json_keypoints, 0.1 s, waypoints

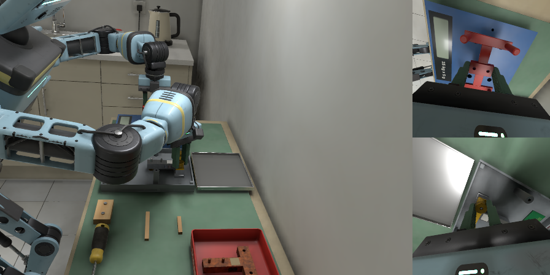R 560 -32 869, 0 1 -100, -79 -61 0, 24. L 482 271 916, 1 0 -100, 100 -1 1, 50. Base. Camera 466 -927 1393, 16 89 -43, 99 -14 9
{"right": {"points": [559.7, -32.5, 988.6, 577.2, -18.1, 868.7, 542.3, -45.3, 868.5]}, "left": {"points": [481.1, 271.3, 1036.5, 516.7, 270.7, 916.7, 447.1, 271.6, 916.3]}, "base": [0.0, 0.0, 0.000]}

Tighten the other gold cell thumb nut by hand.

{"right": {"points": [559.8, -32.5, 989.3, 569.6, -31.1, 869.2, 549.1, -32.0, 869.3]}, "left": {"points": [480.9, 272.3, 1036.5, 511.7, 270.7, 916.8, 452.0, 271.4, 916.3]}, "base": [-0.2, -0.5, 0.000]}
